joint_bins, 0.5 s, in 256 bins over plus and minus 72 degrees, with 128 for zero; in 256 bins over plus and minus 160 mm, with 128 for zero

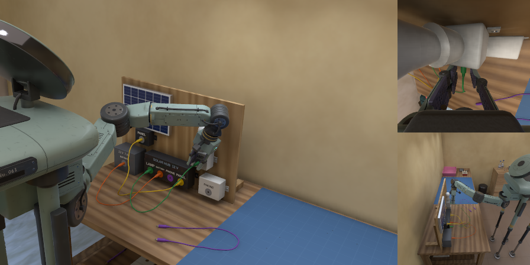R joints -25 114 93 80 -95 -107 -52, 798 -65 171, 10 41 -91, 4 -91 -41, 28. Torso joints 590. Base. Camera -329 -792 809, 79 50 -36, 56 -83 6

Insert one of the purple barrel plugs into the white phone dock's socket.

122 131 120 140 125 127 130 59 128 128 128 128
